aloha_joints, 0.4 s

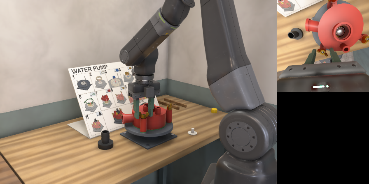R joints 17 30 100 0 51 -163, 438 -187 128, 0 0 -100, -57 -82 0, 47. Torso joints 441. Base. Camera 36 652 484, 43 -86 -28, -89 -46 1
[0.304, 0.520, 1.740, 0.001, 0.883, -2.838, 0.43, 0.441, 0.000, 0.000, 0.000]

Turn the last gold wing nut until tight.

[0.304, 0.519, 1.742, 0.003, 0.876, -2.946, 0.43, 0.441, 0.000, 0.000, 0.000]
